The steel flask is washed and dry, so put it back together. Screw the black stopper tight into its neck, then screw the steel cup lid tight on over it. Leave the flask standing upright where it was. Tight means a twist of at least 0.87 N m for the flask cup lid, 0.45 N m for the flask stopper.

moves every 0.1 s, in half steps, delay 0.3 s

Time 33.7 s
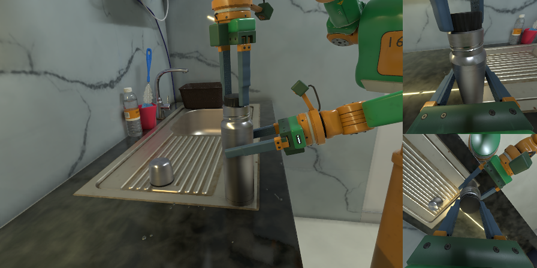C521 R511529365500600500544500410056e561475379 L508554365407527524525501597064e592513315

R504500500500496500500
R506500500500472500500
R506500500500444500500
R505500502499420498500e492496512
R503498503499404498500
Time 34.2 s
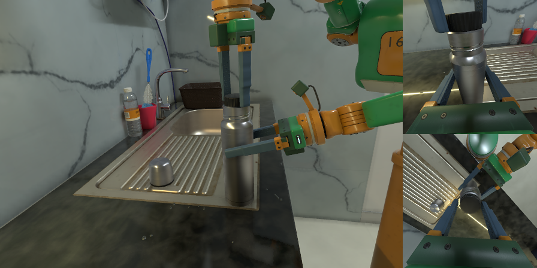C521 R511529365500600500548500412056e561475379 L508554365407526524525501597064e592513315

R503498501497396499500
R504500500498394501500
R506500500498394501500
R507498502498392501500
R505500502497392499500
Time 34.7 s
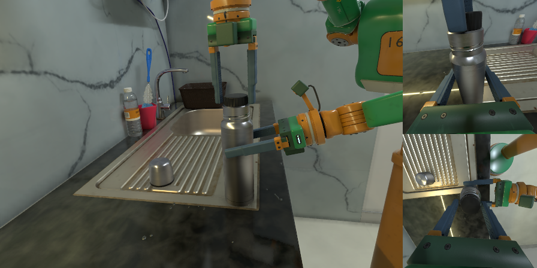C521 R511529365500600500597500477056e560473381 L508554365407526524525501597064e592513315

R504500500497398499500
R504500500500416500500
R504498500500438500500
R504498500500466500500e496508500
hold
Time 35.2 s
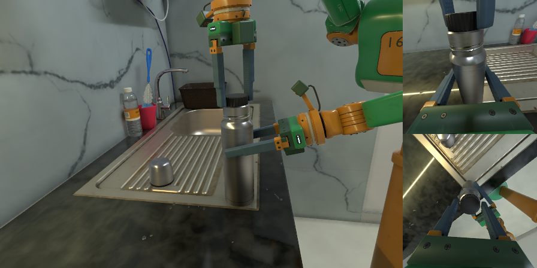C521 R511529365500600500578500562056e560472381 L508554365407526524525501597064e592513315

hold
R505500502500500500460
R505500502500500500460
R504500500500500500460
R504500500499500503490
